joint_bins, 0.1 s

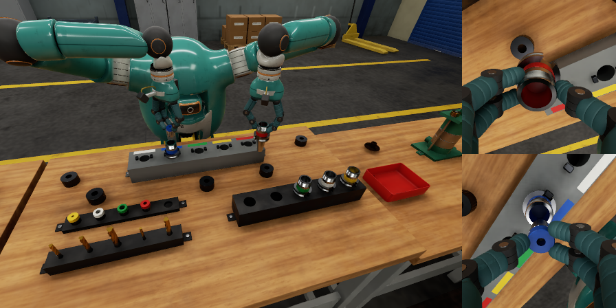R joints 136 61 -79 124 -61 87 52, 347 -73 171, 1 -1 -100, -77 -64 0, 16, tips 0 -17 145, 12 16 146, -12 16 147. L joints 138 77 -90 112 -63 91 -56, 439 193 190, 1 1 -100, -48 -88 -1, 26, tips 0 22 144, 12 -20 146, -12 -22 146. Torso joints 408. Base. Camera 969 -61 549, -74 22 -63, 26 96 3

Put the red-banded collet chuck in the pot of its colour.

128 128 128 128 128 128 128 3 128 128 128 128 128 128 128 128 128 129 132 131 137 130 128 121 23 128 128 128 128 128 128 128 128 128 128 128 128 128
